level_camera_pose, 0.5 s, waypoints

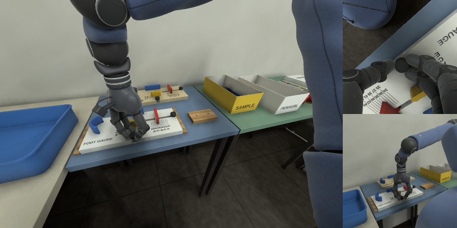R -134 291 284, 0 100 0, -87 0 48, 17, tips 0 -20 176, 15 19 178, -15 20 178. Base. Camera 335, 0 59 81, 100 0 0
R467573321500600500413500548017t500500500i500500500m500500500 B500500500

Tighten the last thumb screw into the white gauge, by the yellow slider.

R466573321501600500412500548025t500496500i500503500m500503500
